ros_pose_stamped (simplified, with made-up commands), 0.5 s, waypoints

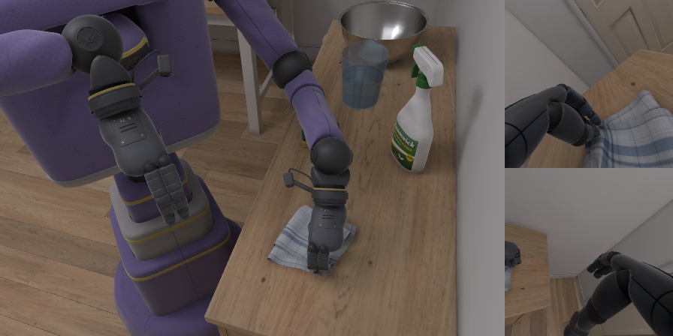R 504 0 1093, 0 0 -100, 100 0 0, 83, tips 17 -11 104, 26 92 107, 7 92 107. L 570 213 825, 16 -10 -98, -80 56 -19, 0, tips 17 -29 106, 26 -42 107, 7 -42 107. Camera 913 -23 1492, -67 25 -70, 44 89 -9
right_pose: {position: {x: 0.5039, y: -0.0003, z: 1.0932}, orientation: {x: 0.708, y: 0.707, z: 0.000, w: 0.000}}
right_gripper: {position: 0.0826}
right_thumb: {thumb_x: 0.0167, thumb_y: -0.0108, thumb_z: 0.1042}
right_index: {index_x: 0.0263, index_y: 0.0918, index_z: 0.1066}
right_middle: {middle_x: 0.0072, middle_y: 0.0918, middle_z: 0.1066}
left_pose: {position: {x: 0.5700, y: 0.2128, z: 0.8247}, orientation: {x: -0.460, y: 0.883, z: -0.081, w: 0.048}}
left_gripper: {position: 0.0000}
left_thumb: {thumb_x: 0.0168, thumb_y: -0.0293, thumb_z: 0.1060}
left_index: {index_x: 0.0263, index_y: -0.0415, index_z: 0.1074}
left_middle: {middle_x: 0.0072, middle_y: -0.0415, middle_z: 0.1074}

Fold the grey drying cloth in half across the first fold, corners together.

left_pose: {position: {x: 0.5683, y: 0.2143, z: 0.8279}, orientation: {x: -0.460, y: 0.883, z: -0.080, w: 0.048}}
left_thumb: {thumb_x: 0.0173, thumb_y: -0.0423, thumb_z: 0.1039}
left_index: {index_x: 0.0263, index_y: -0.0367, index_z: 0.1048}
left_middle: {middle_x: 0.0072, middle_y: -0.0382, middle_z: 0.1059}
